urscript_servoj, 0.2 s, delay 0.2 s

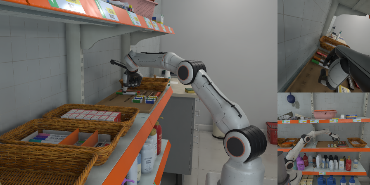R joints 39 43 49 -50 57 53, 683 -608 35, 27 -18 -94, 1 -98 19, 3, tips 24 49 155, 25 84 157, 9 62 105, -14 57 94, -30 56 85. Torso joints 404. Base. Camera 227 1009 357, 22 -96 -19, -97 -23 1
servoj([0.6823, 0.7524, 0.8502, -0.8714, 0.9891, 0.9235])
rq_move(250)
set_thumb([0.024, 0.049, 0.155])
set_index([0.025, 0.084, 0.157])
set_middle([0.009, 0.062, 0.105])
set_ring([-0.014, 0.057, 0.094])
set_little([-0.030, 0.056, 0.085])
set_torso([0.404])
set_base([0.000, 0.000, 0.0000])

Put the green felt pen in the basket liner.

servoj([0.7272, 0.8443, 0.7285, -0.8197, 0.9614, 0.8671])
set_middle([0.009, 0.062, 0.106])
set_ring([-0.014, 0.058, 0.094])
set_little([-0.029, 0.056, 0.085])
set_base([0.000, 0.000, -0.0001])
